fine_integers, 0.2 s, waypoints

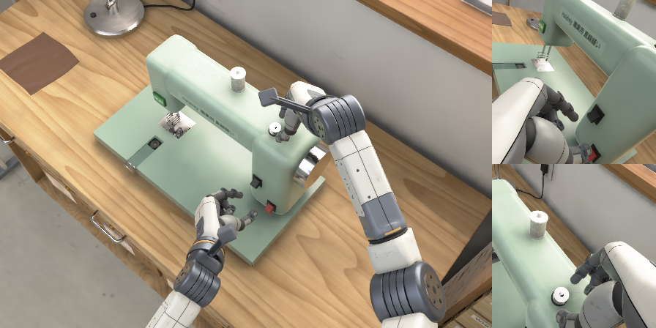R 659 -136 294, 7 33 -94, 98 -21 -1, 22, tips 15 21 124, 15 73 125, 6 43 74, -10 41 64, -21 38 58. L 570 -60 155, 45 -72 -54, -85 -52 -1, 18, tips 15 -24 124, 15 -70 126, 6 -43 75, -10 -40 66, -21 -39 59. Camera 122 -25 1101, 49 -4 -87, -8 -100 0
65932,-13641,29448,-22559,-18118,-3864,2214,1496,2091,12437,1498,7284,12517,644,4327,7359,-977,4148,6395,-2121,3842,5779,57011,-5960,15517,21012,-11802,11602,1837,1514,-2352,12431,1528,-7030,12573,638,-4348,7456,-967,-4030,6567,-2075,-3873,5939

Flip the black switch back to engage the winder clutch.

63917,-15926,31738,-22551,-18112,-3872,2212,1478,2104,12437,1495,7290,12522,640,4364,7379,-978,4148,6477,-2099,3849,5801,57723,-6548,13819,20038,-11210,12622,1837,1525,-2340,12433,1469,-7056,12511,704,-4351,7396,-971,-4035,6538,-2045,-3874,5959
